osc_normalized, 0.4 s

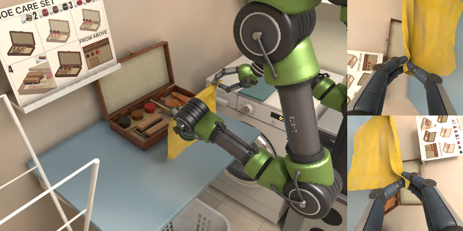R 421 -120 1177, 79 53 -30, 36 0 93, 0, tips 0 -3 143, 12 1 147, -12 1 146. L 420 112 1150, 81 -50 -31, -36 0 -93, 0, tips 0 8 145, 12 -3 148, -12 -4 147. Base. Camera -179 808 1815, 53 -61 -59, -75 -66 -1

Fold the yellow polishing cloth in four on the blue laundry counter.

[0.000, 0.000, 0.000, 0.000, 0.000, 0.000, 1.00, 0.000, 0.000, 0.000, 0.000, 0.000, 0.000, 0.000, 0.000, 0.000, 0.000, 0.000, 0.000, 0.000, 0.000, 0.000, 1.00, 0.000, 0.000, 0.000, 0.000, 0.000, 0.000, 0.000, 0.000, 0.000, 0.000, 0.000, 0.000]
